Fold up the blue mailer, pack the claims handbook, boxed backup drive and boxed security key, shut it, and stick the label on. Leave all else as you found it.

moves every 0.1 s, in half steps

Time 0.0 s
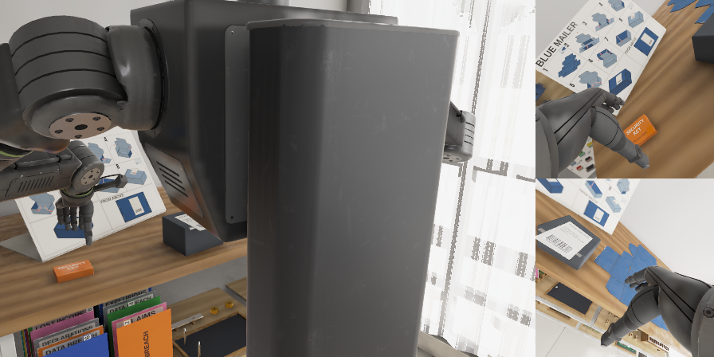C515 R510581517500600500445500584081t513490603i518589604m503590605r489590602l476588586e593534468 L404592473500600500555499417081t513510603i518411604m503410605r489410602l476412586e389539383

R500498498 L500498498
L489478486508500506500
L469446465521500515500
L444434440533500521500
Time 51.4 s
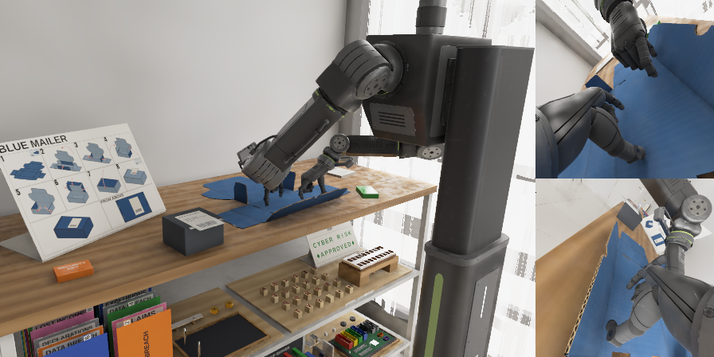C515 R540611603494600497411493455038t515504597i513573596m505537562r492534555l482533550e635562605 L510614603506600508444510418048t512502604i513419605m505463563r492466555l483467550e503560510

R502412506498514502500t498504495i500496495 L502528498488500508500
R514396507494528504500t499502501i500497500 L502532498490500508500
R538396509492540506500t500509499i501491497m500500498r500500498l501500499 L500530496494500504500
R563412514490544506500t500503499i500501500m499500500r500500501l501500500
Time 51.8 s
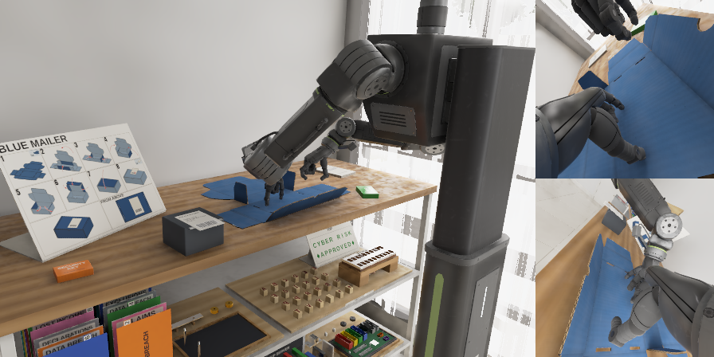C515 R543594604491600496406490468030t513509594i513567593m505537562r492534555l482533550e641559608 L510615603500600500444500417049t512502604i513418605m505463563r492466555l483467550e504559513

R587452523490546508500t500505498i500497499m500500499r500500499 L498526494i500501500
R603494528490546508500t500498498i500503500m500500501r500500501 Lt498500500
R603536532490546506500
R593560534490544506500t500498499
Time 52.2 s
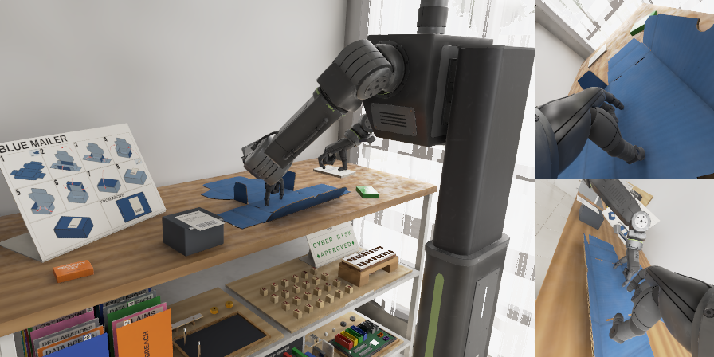C515 R559590608485599493401485496028t513512591i513567591m505537562r492534555l482533550e661554605 L510615603500600500444500417049t512502604i512418605m505463563r492466555l483467550e504559513

R567568531492538504500 Li500502500
R539562524494530504500
R515542515496518502500
hold
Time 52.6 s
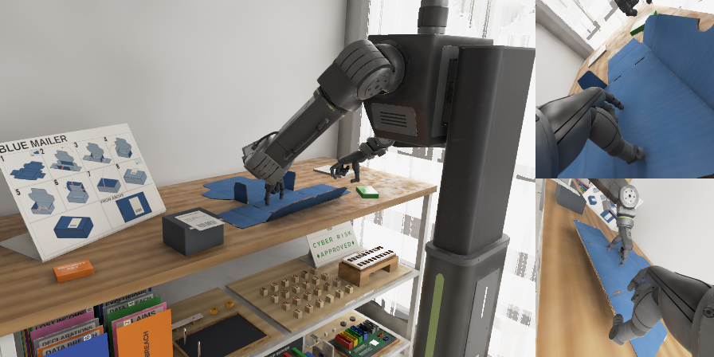C515 R568601612481598492403482515029t513511591i513568591m505537562r492534556l482533550e671553599 L510615603500600500444500417049t512503604i512419604m505463563r492466555l483467550e504559513

Lt499498501
R496502500 Li501502501
hold
Lt499497501i501502501
hold
R494500502
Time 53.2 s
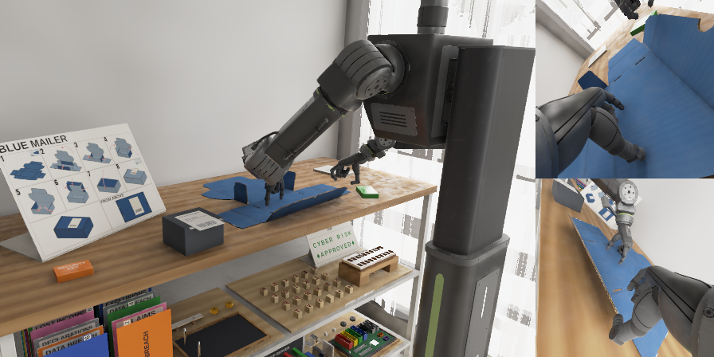C515 R569601612481598492403482517029t513511591i513568591m505537562r492534556l482533550e671553598 L510615603500600500444500417049t512503604i512419605m505463563r492466555l483467550e504559513

R492500502 Lt499496500
hold
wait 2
Lt499495501
hold
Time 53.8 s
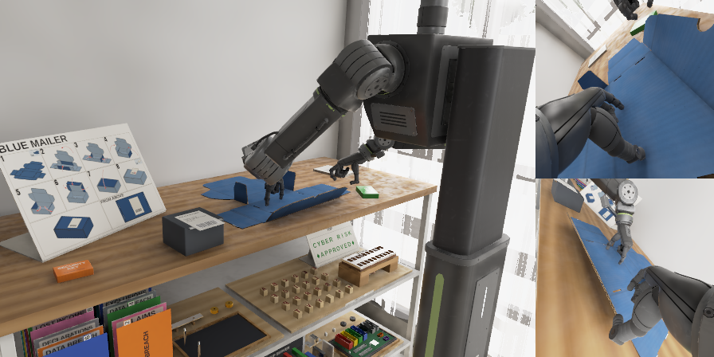C515 R568601613481598492403482516029t513511591i513568591m505537562r492534556l482533550e671554598 L510615603500600500444500417049t512502604i513418605m505463563r492466555l483467550e504559513

R494510502 Li500503501
R488536508502502498500 Lt499494501
R479562515502504498500
R469572527 Lt500493501i501504500
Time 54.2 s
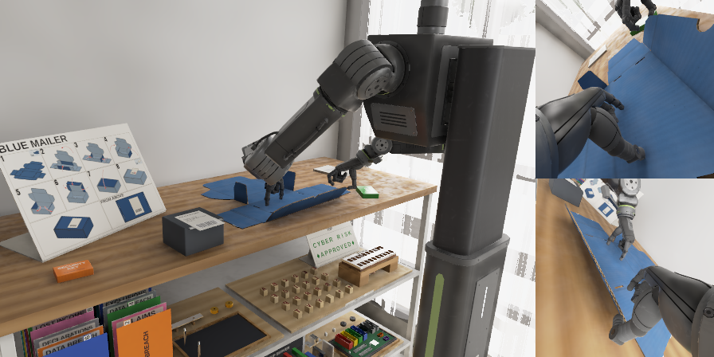C515 R566608614481598493403483518029t513511591i513568591m505537562r492534556l482533550e668556597 L510615603500600500444500417049t512502604i512419605m505463563r492466555l483467550e504559513

R459560536500498500500
R448528540498488500500
R440498538498478500500 Lt500492501
R433478525496470500500
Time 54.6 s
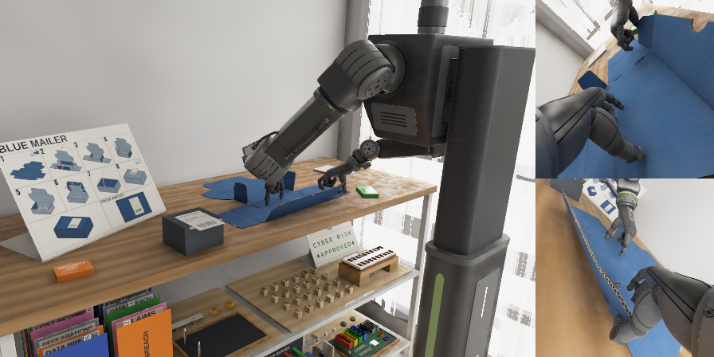C515 R558613621482598490402483510029t512510591i513568591m505537562r492534556l482533550e659559601 L510615603500600500444500417049t512503604i513419604m505463563r492466555l483467550e504559513

R427470513496464500500t501501500 Lt500491501
R426470495494462500500
R427474481494464500500
R429480467492466498500 L498526494
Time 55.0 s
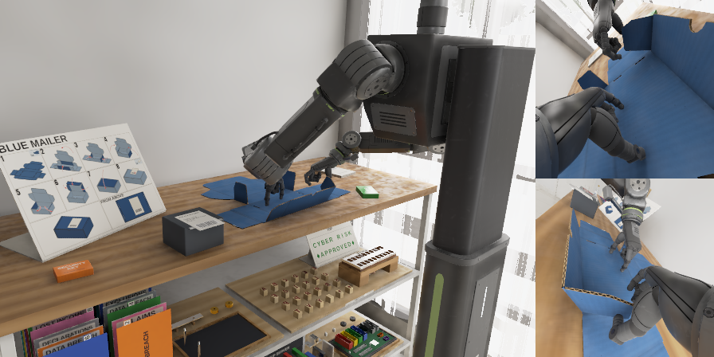C515 R546608620485597483402483489029t513511591i513568591m505537562r492534556l482533550e645558607 L510615603500600500444500417049t512502604i513418604m505463563r492466555l483467550e503559513

R436488455490468498500 Li501505501
R446496444490470498500 Lt500491501i500505502
R456506436490474498500
R471514433494480498500 Li500506502
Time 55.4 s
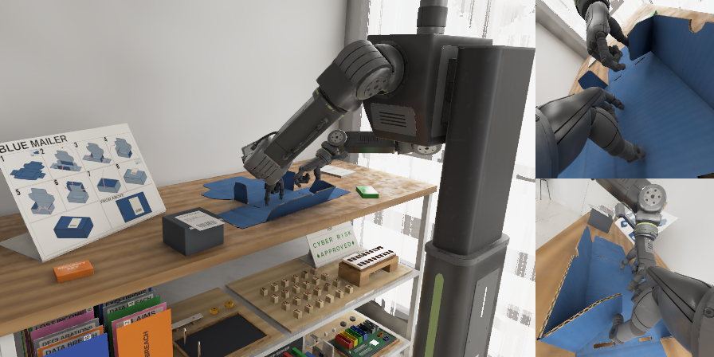C515 R537607610490596475405483473028t513511591i513568591m505537562r492534556l482533550e633559608 L510615603500600500444500417048t512502604i513418605m505463563r492466555l483467550e503559513

R483520435496486498500 Li500506501
R494522442 Lt500491501
R500520454
R503514472t500500499 Li500506500
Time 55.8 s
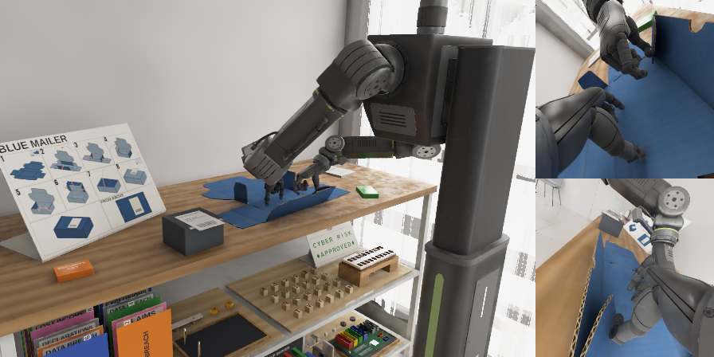C515 R536611600491596474407483469028t513511591i513568591m505537562r492534556l482533550e631562605 L510615603500600500444500417049t512502604i513418605m505463563r492466555l483467550e504559513

R504496488 Lt500490501
R514460503500504500500
R526424509500508500500 Li500507501
R534402511500510500500t500499500
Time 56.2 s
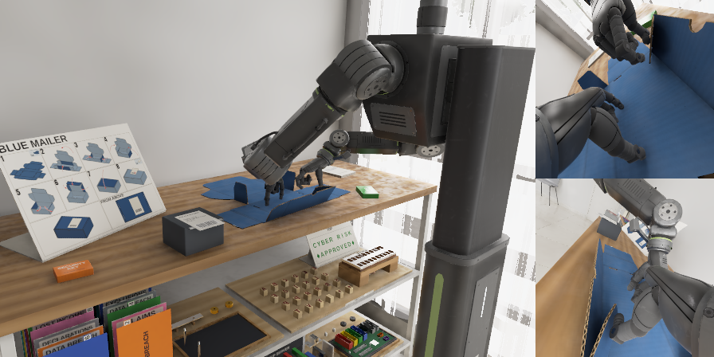C515 R539603601491596474406483471028t513512590i513568591m505537562r492534556l482533550e635561606 L510615603500600500444500417049t512502604i513418604m505463563r492466555l483467550e504559514

R537398517500510500500
R539408538502508500500
R542426562506508498500
R547452590508508498500
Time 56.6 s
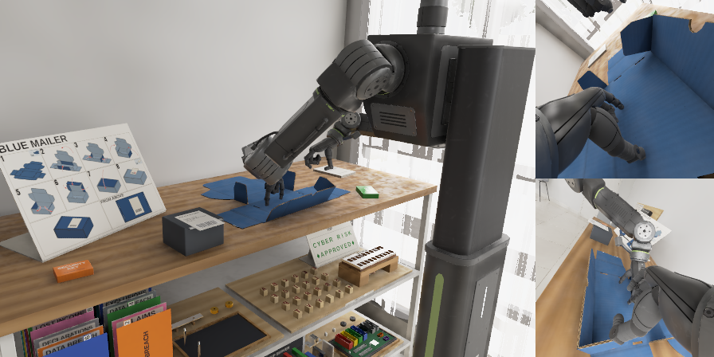C515 R546588608489597477404484476028t513511590i513568591m505537562r492534556l482533550e644555611 L510615603500600500444500417049t512502604i513418604m505463563r492466555l483467550e504559514

R552478610510506498500 Li500508501
R553500620512506498500 Lt500489500
R553518622512506498500
R551532618514506499500
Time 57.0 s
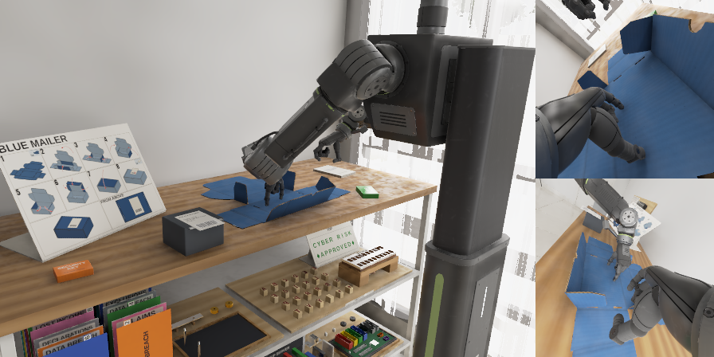C515 R556588628489598484403486479028t513511590i513568591m505537562r492534556l482533550e650549614 L510615603500600500444500417048t512502604i513418604m505463563r492466555l483467550e504559513

R550550614514506499500
R546568604514508499500 L498526494502500498500i500509502
R541588590514508497500
R531608567514508497500 L500526496i500510502
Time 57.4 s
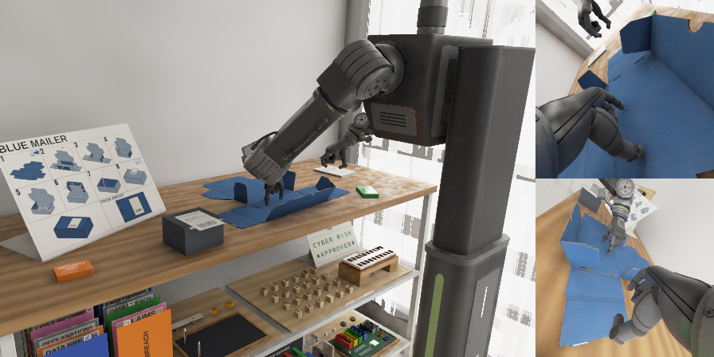C515 R565600646489599492402488482028t513511590i513568591m505537562r492534556l482533550e651549614 L510615603500600500444500417047t512500604i512418605m505463563r492466555l483467550e503559513

R520614545514506497500
R509598524512504498500
R502574508
R496550500 Li500511501
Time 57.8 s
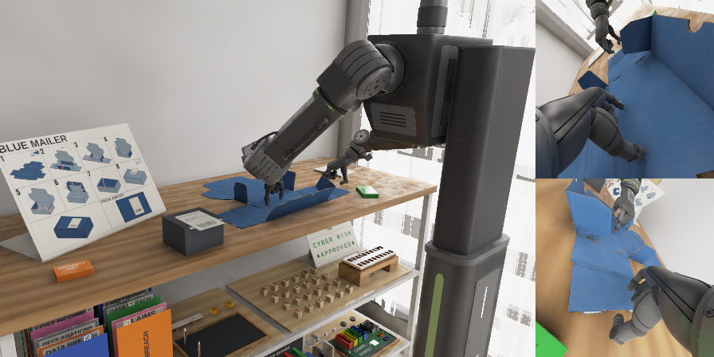C515 R567615650489599498402489483028t513511590i513568591m505537562r492534556l482533550e647554611 L510615603500600500444500417048t512501604i512418605m505463563r492466555l483467550e503559513

R492534496
R488518492
R486506489
R484504487 Li501511501
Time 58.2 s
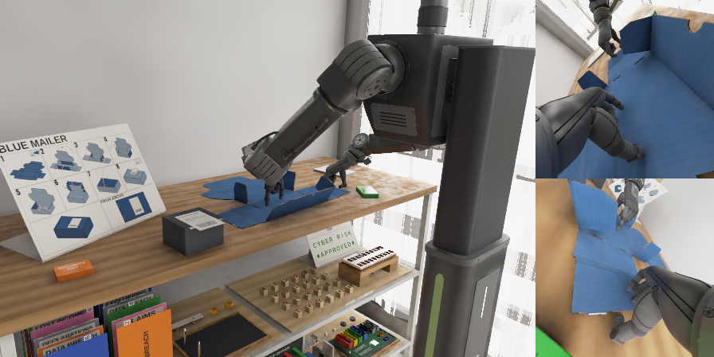C515 R566618649490599499402490483028t512511590i513568591m505537562r492534556l482533550e645555610 L510615603500600500444500417048t512501604i512418605m505463563r492466555l483467550e503559513

R486504487
R488504490 Li501512501
R490502492498502504500
R490498494495502520500t503500500
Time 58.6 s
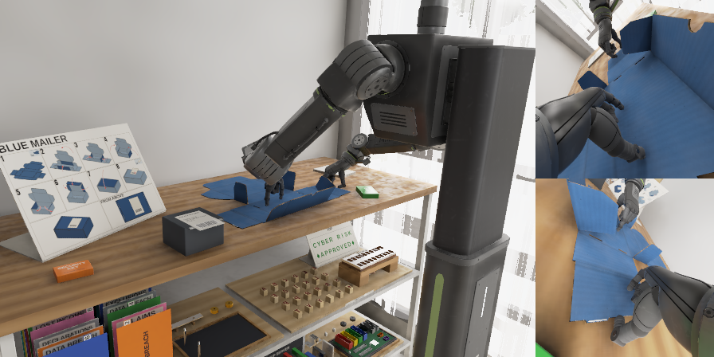C515 R564617648489599499402489484030t511510591i513568591m505537562r492534556l482533550e645556610 L510615603500600500444500417048t512502604i512419604m505463563r492466555l483467550e503559513

R490494498493500532500
R490490498493500536500
R490486498495500528500t504502500
R490480494497500518500t504503499 L498526494500500498500
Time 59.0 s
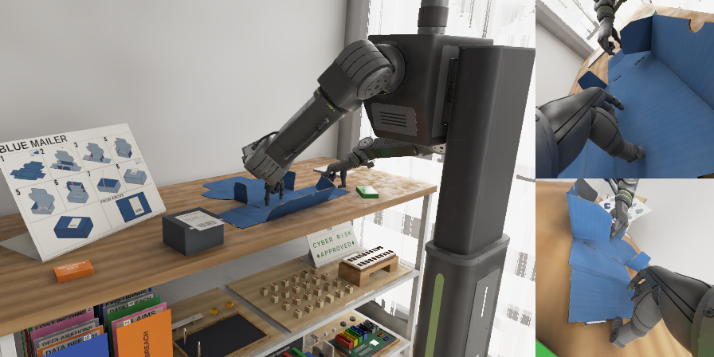C515 R564615648471596496406471484032t512508592i513568591m505537562r492534556l482533550e647558607 L510615603500600500444500417048t512502604i512419604m505463563r492466555l483467550e503559513

R488476492498498508500t504505499
R486472489498496502500t504505498
R486474489498494500500t504506498
R486482489t505507497
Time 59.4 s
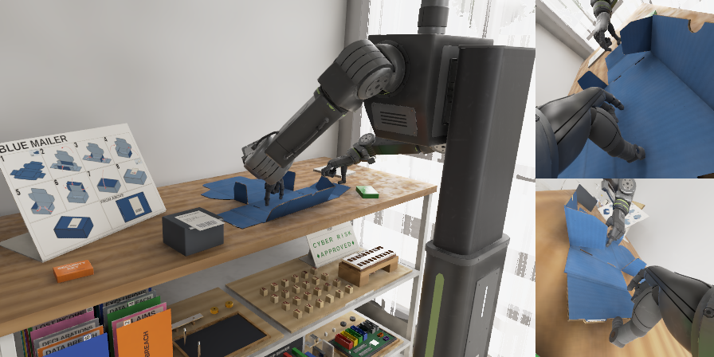C515 R564611648470595495407469482031t512508592i513568591m505537562r492534556l482533550e648558607 L510615603500600500444500417048t512502604i512419604m505463563r492466555l483467550e503559513

hold
Rt504507497
Li502512501
hold
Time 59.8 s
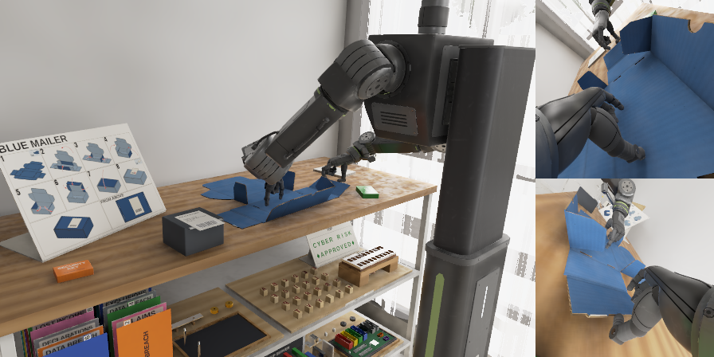C515 R564610648470595495407470481028t513512590i513568591m505537562r492534556l482533550e648557608 L510615603500600500444500417048t512502604i512419604m505463563r492466555l483467550e503559513

Li502512502
R486502491500500500500 L500526496
R482490487500492500500
R477476481498484500500
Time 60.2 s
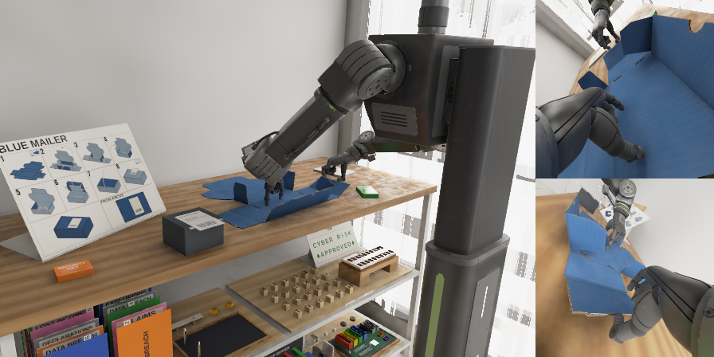C515 R563608647471595494407470478028t513512590i513568591m505537562r492534556l482533550e648557608 L510615603500600500444500417048t512502604i512420605m505463563r492466555l483467550e503559513

R471466473498478502500e487486516 Li502511501
R467466467498476502500t502502499e485488515
R467472463500474500500t501500500i500499500
R468478461500472498500t499501501i500498500
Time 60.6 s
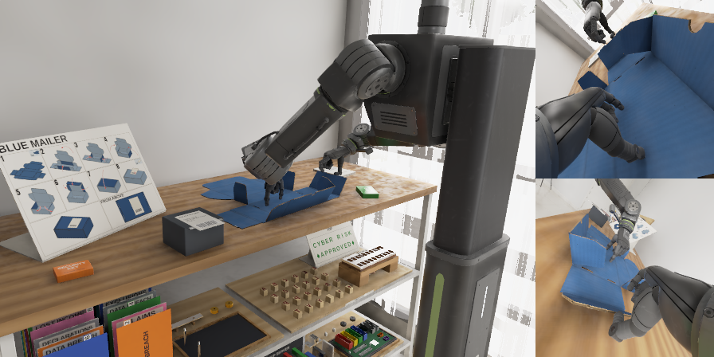C515 R559602643472595490411470465026t514513590i513567591m505537562r492534556l482533550e647554611 L510615603500600500444500417048t512501604i512419605m505463563r492466555l483467550e503559513

R469488465500474496500t499500501
R475498471500478496500t500504500i501495499m500500499r500500498l500500499 Li502511501
R481504479500484496500t500509499i501492498m500500497l500500498
R487508485500488498500t501513498i502488497r500500497
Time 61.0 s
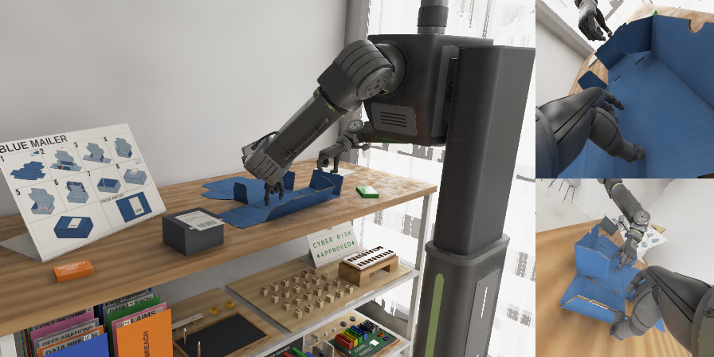C515 R556600638476596488415473454019t514517589i514561590m505537560r492534554l482533549e643553613 L510615603500600500444500417047t512501604i512419604m505463563r492466555l483467550e503559513

Rt501512498i501490497m500500497l500500498
R492508496t500496501i499504502m500500503r500500502l500500502
Rt500491502r500500502l500500501 Li503511501
R496504498t499488503
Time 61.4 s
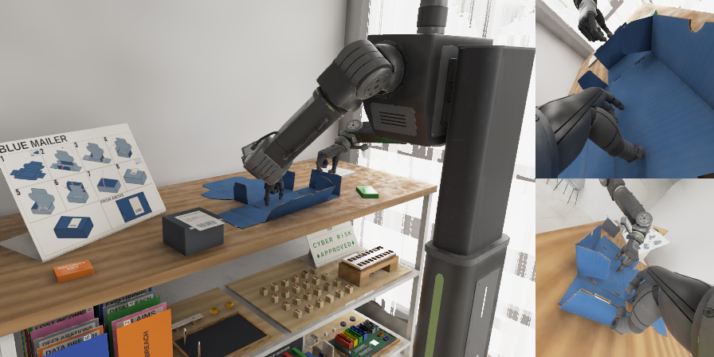C515 R556600638476596487416473452017t514520589i514561591m505537562r492534555l482533549e641553613 L510615603500600500444500417047t512501604i513419604m505463563r492466555l483467550e503559513

Rt499491503m500500501r500500501l500500501
Rt499493502
Rt500495502
Li502511502
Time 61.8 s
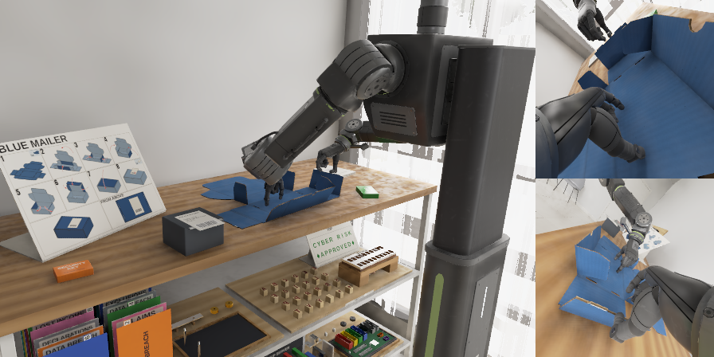C515 R556599638476596488416473452024t513513590i514563592m505537563r492534555l482533550e642553613 L510615603500600500444500417047t512501604i513419604m505463563r492466555l483467550e503559513

R496508496498500500500t501496502i500502500
R500494500498504498500t501497501
R506482506500508496500t501496501i500503500
R521488527502518496500
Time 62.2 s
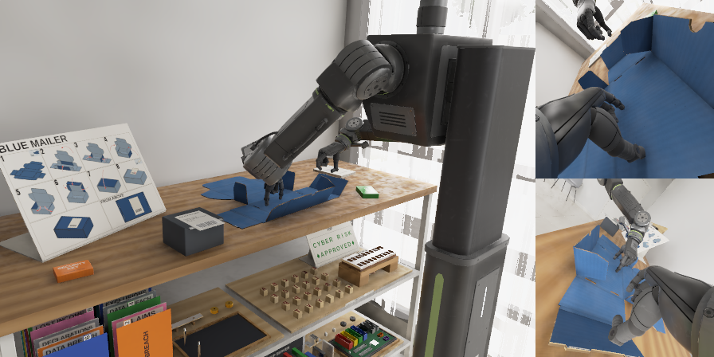C515 R556598638477597488415475455029t513509592i513565592m505537563r492534555l482533550e643553613 L510615603500600500444500417047t513501604i513419605m505463563r492466555l483467550e503559513

R536506545502524496500t500500499i499502500
R542534554502530494500t500502499 Li501511501
R536554549502530494500i500502500
R525556535502526494500
